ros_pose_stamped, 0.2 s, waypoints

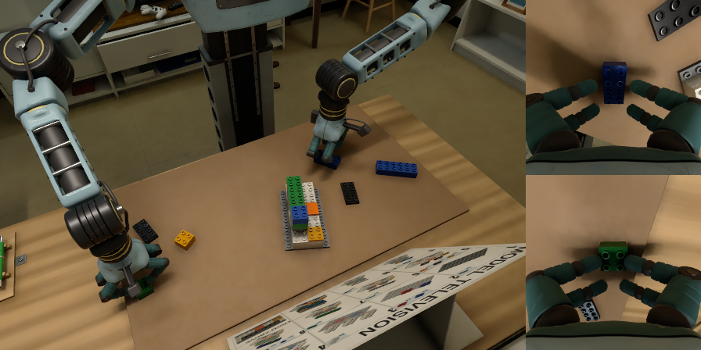R 490 -437 16, 0 0 -100, 18 -98 0, 24, tips 19 -20 109, 19 20 108, -19 16 108, -19 -16 108. L 353 71 35, 0 0 -100, 60 -80 0, 36, tips 19 26 111, 19 -26 110, -19 -26 110, -19 26 110. Base. Camera 879 -294 682, -62 22 -75, 39 92 -5
right_pose: {position: {x: 0.4897, y: -0.4373, z: 0.0155}, orientation: {x: -0.996, y: -0.089, z: 0.000, w: 0.001}}
right_gripper: {position: 0.0237}
right_thumb: {thumb_x: 0.0186, thumb_y: -0.0201, thumb_z: 0.1086}
right_index: {index_x: 0.0186, index_y: 0.0198, index_z: 0.1082}
right_middle: {middle_x: -0.0186, middle_y: 0.0155, middle_z: 0.1083}
right_ring: {ring_x: -0.0186, ring_y: -0.0157, ring_z: 0.1083}
left_pose: {position: {x: 0.3533, y: 0.0712, z: 0.0354}, orientation: {x: -0.948, y: -0.318, z: 0.001, w: 0.000}}
left_gripper: {position: 0.0357}
left_thumb: {thumb_x: 0.0186, thumb_y: 0.0262, thumb_z: 0.1106}
left_index: {index_x: 0.0186, index_y: -0.0257, index_z: 0.1100}
left_middle: {middle_x: -0.0186, middle_y: -0.0258, middle_z: 0.1100}
left_ring: {ring_x: -0.0186, ring_y: 0.0256, ring_z: 0.1099}
base: {forward: 0.0000, left: 0.0000, turn_left: 0.000}

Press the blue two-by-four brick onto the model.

right_pose: {position: {x: 0.4896, y: -0.4370, z: 0.0157}, orientation: {x: -0.996, y: -0.090, z: 0.000, w: 0.001}}
right_gripper: {position: 0.0192}
right_thumb: {thumb_x: 0.0186, thumb_y: -0.0173, thumb_z: 0.1069}
right_index: {index_x: 0.0186, index_y: 0.0160, index_z: 0.1064}
right_middle: {middle_x: -0.0186, middle_y: 0.0121, middle_z: 0.1067}
right_ring: {ring_x: -0.0186, ring_y: -0.0123, ring_z: 0.1068}
left_pose: {position: {x: 0.3533, y: 0.0711, z: 0.0353}, orientation: {x: -0.948, y: -0.318, z: 0.001, w: 0.000}}
left_gripper: {position: 0.0358}
left_thumb: {thumb_x: 0.0186, thumb_y: 0.0263, thumb_z: 0.1107}
left_index: {index_x: 0.0186, index_y: -0.0264, index_z: 0.1099}
left_middle: {middle_x: -0.0186, middle_y: -0.0264, middle_z: 0.1099}
left_ring: {ring_x: -0.0186, ring_y: 0.0262, ring_z: 0.1098}
